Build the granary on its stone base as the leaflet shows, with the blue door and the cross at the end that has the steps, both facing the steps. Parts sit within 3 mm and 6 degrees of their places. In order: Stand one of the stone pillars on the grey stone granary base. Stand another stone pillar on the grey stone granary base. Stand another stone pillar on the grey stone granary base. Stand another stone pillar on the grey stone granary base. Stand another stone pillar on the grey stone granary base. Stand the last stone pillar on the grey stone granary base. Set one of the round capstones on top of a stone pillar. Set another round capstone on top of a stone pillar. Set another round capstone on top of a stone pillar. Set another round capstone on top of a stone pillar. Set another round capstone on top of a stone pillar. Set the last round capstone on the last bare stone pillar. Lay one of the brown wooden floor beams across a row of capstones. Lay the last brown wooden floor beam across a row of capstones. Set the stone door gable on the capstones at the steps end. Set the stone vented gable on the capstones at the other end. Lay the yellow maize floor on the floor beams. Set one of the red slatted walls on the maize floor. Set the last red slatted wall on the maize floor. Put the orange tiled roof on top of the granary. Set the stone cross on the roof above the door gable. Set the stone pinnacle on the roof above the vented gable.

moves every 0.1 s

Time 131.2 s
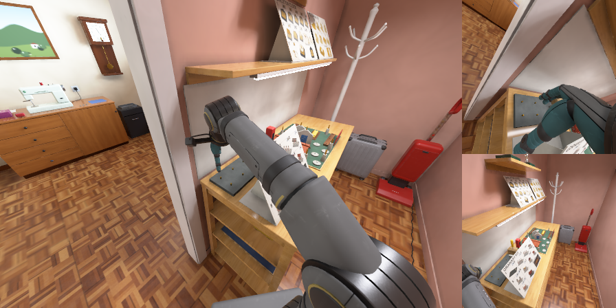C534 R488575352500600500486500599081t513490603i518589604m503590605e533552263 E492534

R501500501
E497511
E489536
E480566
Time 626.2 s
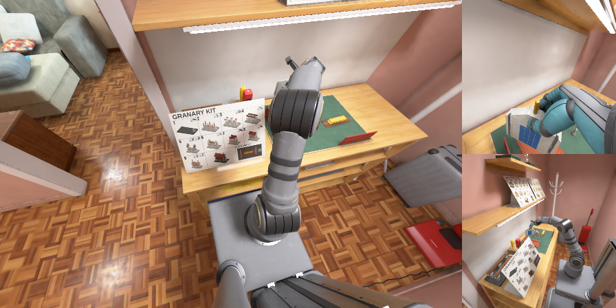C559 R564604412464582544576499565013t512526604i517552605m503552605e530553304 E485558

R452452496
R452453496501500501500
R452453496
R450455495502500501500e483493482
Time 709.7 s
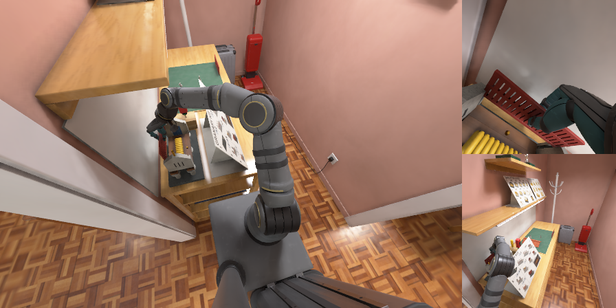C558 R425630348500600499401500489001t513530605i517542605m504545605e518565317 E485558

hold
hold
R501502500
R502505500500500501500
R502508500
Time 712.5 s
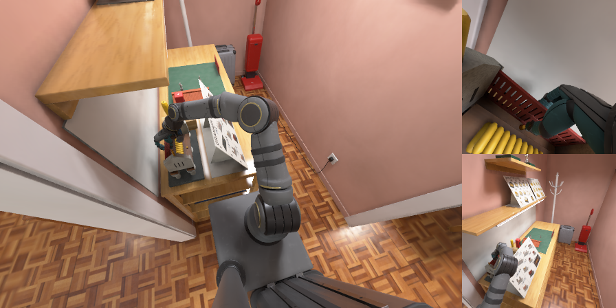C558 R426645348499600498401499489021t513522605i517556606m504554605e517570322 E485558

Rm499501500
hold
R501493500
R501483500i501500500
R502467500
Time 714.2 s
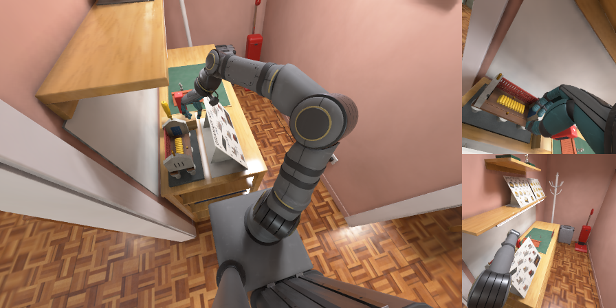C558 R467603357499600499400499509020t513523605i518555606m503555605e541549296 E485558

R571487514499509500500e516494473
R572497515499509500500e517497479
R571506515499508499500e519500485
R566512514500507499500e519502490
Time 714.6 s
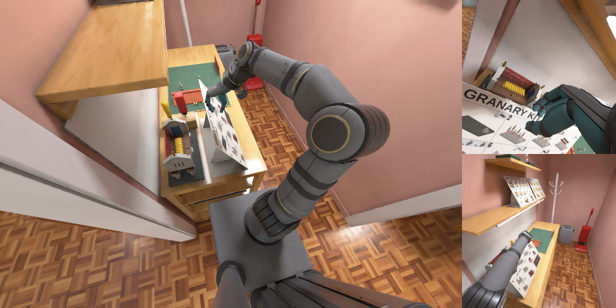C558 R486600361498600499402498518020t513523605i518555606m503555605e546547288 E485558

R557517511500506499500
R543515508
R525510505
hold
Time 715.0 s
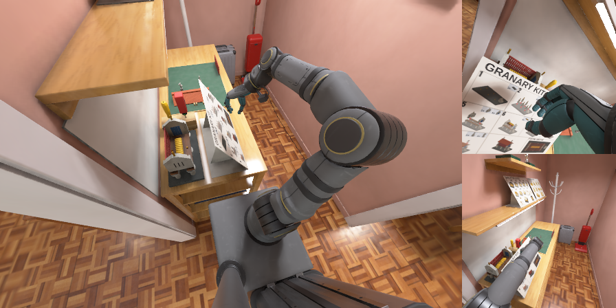C558 R504605364499600499403499524020t513523605i518555606m503555605e551548287 E485558

R504502501
hold
hold
hold
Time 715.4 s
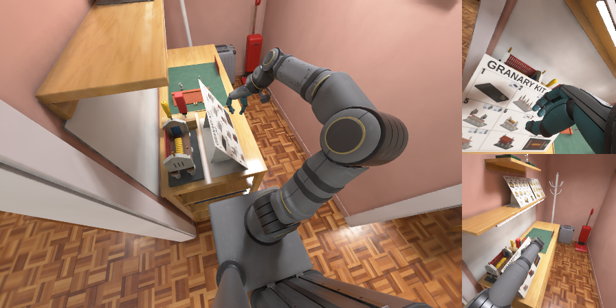C558 R505606364499600499403499524020t513523605i518555606m503555605e551549287 E485558

B499496505
B499489513
B498480523
B497471532
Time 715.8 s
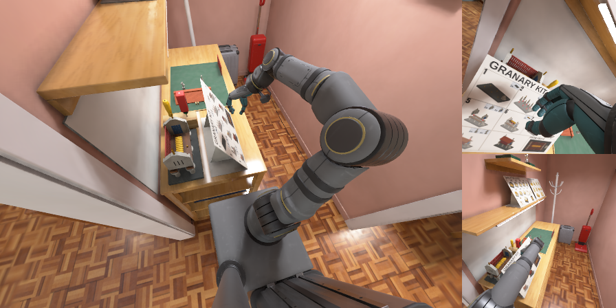C558 R505606364499600499403499524020t513523605i518555606m503555605e553548287 E485558

B496463541
B496456549
B496449557
B496443564
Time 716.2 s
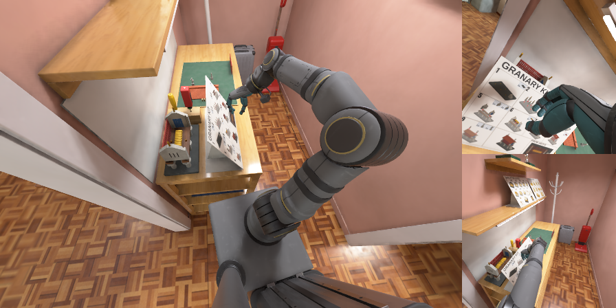C558 R505606364499600499403499524020t513523605i518555606m503555605e551549287 E485558

B496438571
B495434575
B495431579
B496428582
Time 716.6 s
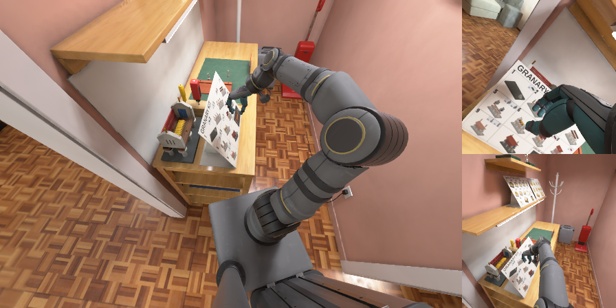C558 R505606364499600499403499524020t513523605i518555606m503555605e554549288 E485558

B496426583
B496426583
B496427583
B496429581
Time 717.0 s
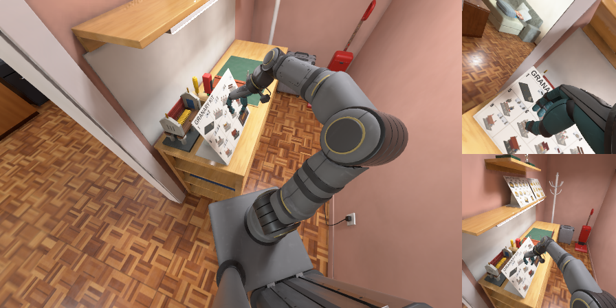C558 R505606364499600499403499524020t513523605i518555606m503555605e551549287 E485558

B495432577
B495436573
B496441568
B496446561
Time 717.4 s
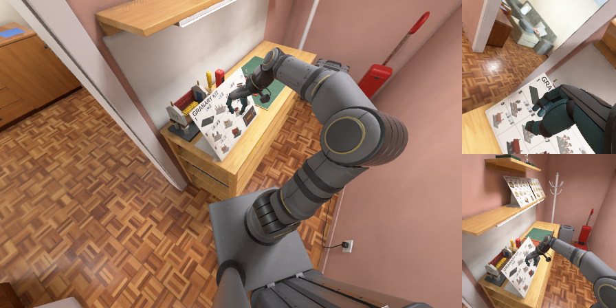C558 R505606364499600499403499524020t513523605i518555606m503555605e550549287 E485558

B496452553
R499500501 B496459546
B497468538
B498476528
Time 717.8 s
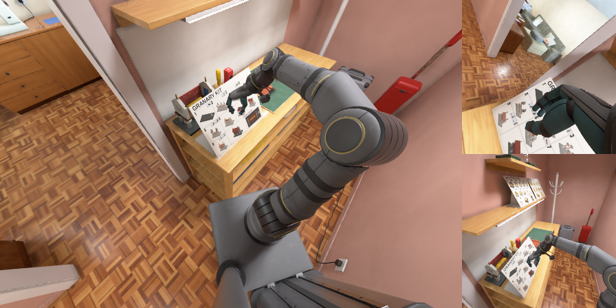C558 R505606364499600499403499524020t513523605i518555606m503555605e550549287 E485558

B498484518
B499492509
B500496503
B503493503
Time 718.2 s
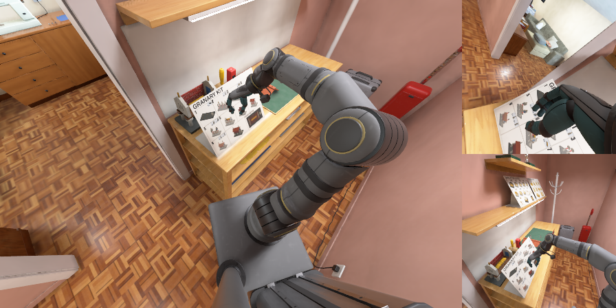C558 R505606364499600499403499524020t513523605i518555606m503555605e551549287 E485558

B505487506
B507480509
B509474511
B511468514
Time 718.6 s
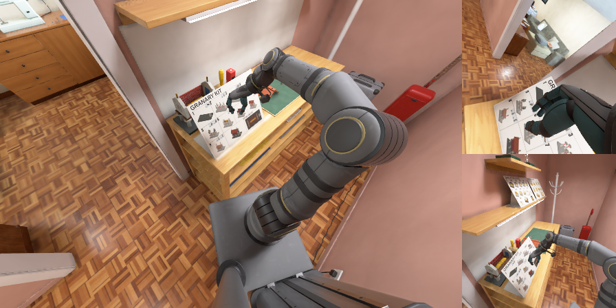C558 R505606365499600499403499524020t513523605i518555606m503555605e551549287 E485558

B513463517
B516458520
B518453522
B519448524
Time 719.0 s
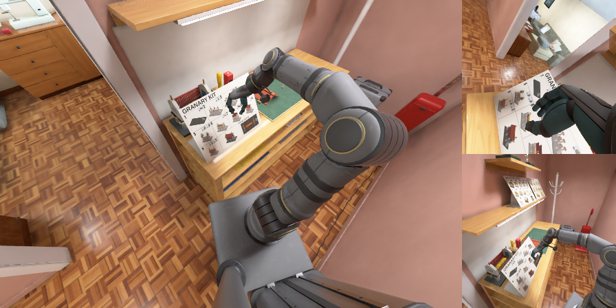C558 R505606365499600499403499524020t513523605i518555606m503555605e553549289 E485558

B521443526
B522440528
B524437530
B525434531
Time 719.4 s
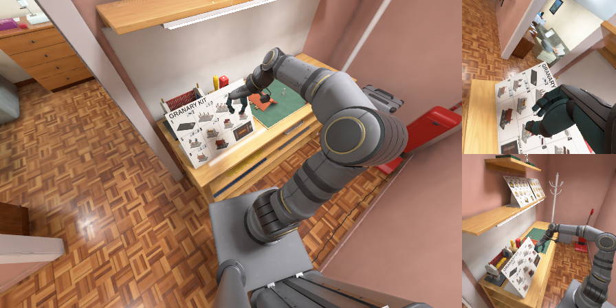C558 R505606364499600499403499524020t513523605i518555606m503555605e551549287 E485558

B526432532
B526430532
B527429533
B527429533
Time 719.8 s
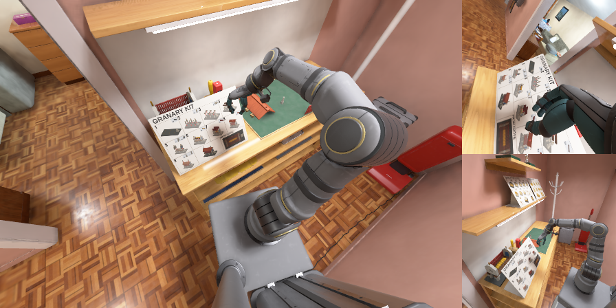C558 R505606364499600499403499524020t513523605i518555606m503555605e551549287 E485558

B527429533
B527429533
B526430533
B526432532
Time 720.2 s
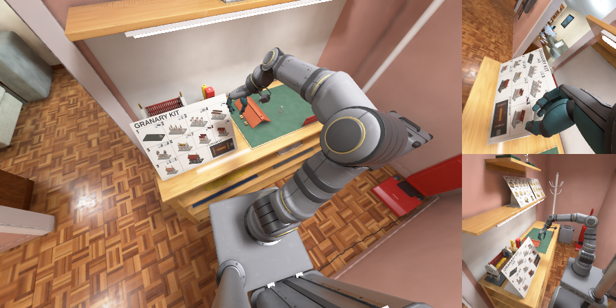C559 R505606364499600499403499524020t513523605i518555606m503555605e551549287 E485558

B525434531
B524437529
B522440528
B521444526
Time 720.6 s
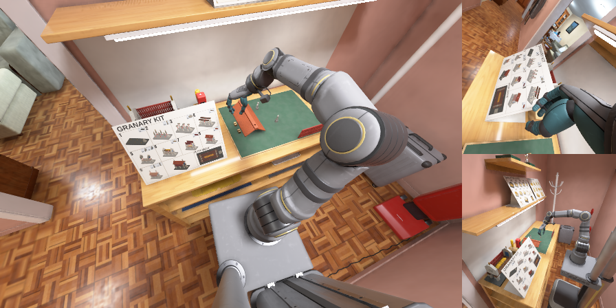C559 R505606364499600499403499524020t513523605i518555606m503555605e551549287 E485558

B519448524
B517452522
B516457520
B514462517
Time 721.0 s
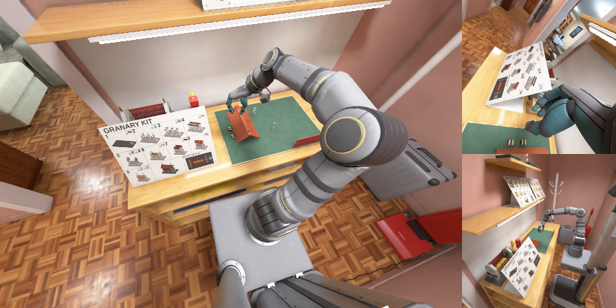C558 R505606364499600499403499524020t513523605i518555606m503555605e551549287 E485558

B512468515
B509474512
B507480509
B505486506
